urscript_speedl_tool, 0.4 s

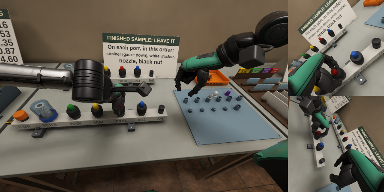R 149 237 281, 0 100 -1, -81 0 59, 13, tips 15 27 124, 15 66 126, 7 43 74, -10 40 66, -22 39 59. L -75 322 266, 0 100 -1, -2 -1 -100, 29, tips 15 -26 124, 23 -71 125, 5 -69 125, -9 -41 58, -22 -41 52. Base. Head -19 36. Camera 408, 4 69 72, 100 -5 0

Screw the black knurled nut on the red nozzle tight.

speedl(in_tool([0.000, 0.000, 0.000, 0.00, 0.00, 0.00]), a=5) # right
rq_move(220) # right
set_thumb([0.000, 0.000, 0.000]) # right
set_index([0.000, 0.000, 0.000]) # right
set_middle([0.000, 0.000, 0.000]) # right
set_ring([0.000, 0.000, 0.000]) # right
set_little([0.000, 0.000, 0.000]) # right
speedl(in_tool([0.000, 0.000, -0.002, 0.01, 0.00, 1.67]), a=5) # left
rq_move(218) # left
set_thumb([-0.001, 0.006, 0.005]) # left
set_index([0.001, -0.003, 0.002]) # left
set_middle([0.000, -0.004, 0.001]) # left
set_ring([-0.002, -0.002, -0.002]) # left
set_little([0.000, 0.000, 0.000]) # left
set_base([0.000, 0.000, 0.000])
set_head([0.00, 0.00])
